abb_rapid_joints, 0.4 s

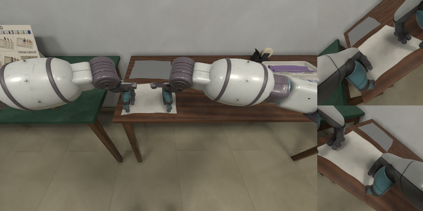R joints 105 41 -83 120 52 -84 72, 654 -46 846, -18 -1 -98, 98 11 -18, 39, tips 21 29 153, 30 88 155, 5 88 154. L joints 108 54 -86 123 56 -77 66, 649 153 849, -18 2 -98, -98 10 18, 39, tips 22 -28 153, 30 -88 155, 6 -88 154. Torso joints 374. Base. Head 0 49. Camera 233 0 1321, 66 0 -75, 0 -100 0
T_ROB_R: MoveAbsJ [105.1,41.3,-82.8,119.8,52.2,-83.8,72.1], vmax, fine, tool0;
T_ROB_R: g_MoveTo 38.9;
T_ROB_R: Set_thumb [20.9,28.6,153.0];
T_ROB_R: Set_index [30.0,87.8,154.6];
T_ROB_R: Set_middle [5.4,87.9,154.4];
T_ROB_L: MoveAbsJ [108.3,54.4,-86.2,123.0,55.7,-76.7,65.9], vmax, fine, tool0;
T_ROB_L: g_MoveTo 39.3;
T_ROB_L: Set_thumb [21.6,-28.0,153.2];
T_ROB_L: Set_index [30.3,-87.7,154.6];
T_ROB_L: Set_middle [5.6,-87.6,154.4];
Set_torso [373.9];
Set_base [0.0,0.0,0.0];
Set_head [0.1,48.6];

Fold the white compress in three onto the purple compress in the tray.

T_ROB_R: MoveAbsJ [103.2,41.3,-83.7,119.3,49.9,-82.4,72.3], vmax, fine, tool0;
T_ROB_R: g_MoveTo 39.1;
T_ROB_R: Set_thumb [21.1,28.7,153.0];
T_ROB_R: Set_middle [5.5,87.5,154.4];
T_ROB_L: MoveAbsJ [106.0,54.2,-87.1,122.6,52.4,-75.1,66.7], vmax, fine, tool0;
T_ROB_L: g_MoveTo 39.4;
T_ROB_L: Set_thumb [21.8,-27.9,153.2];
T_ROB_L: Set_index [30.2,-87.3,154.6];
T_ROB_L: Set_middle [5.6,-87.2,154.3];
Set_base [-0.1,0.0,0.0];
Set_head [0.2,48.6];
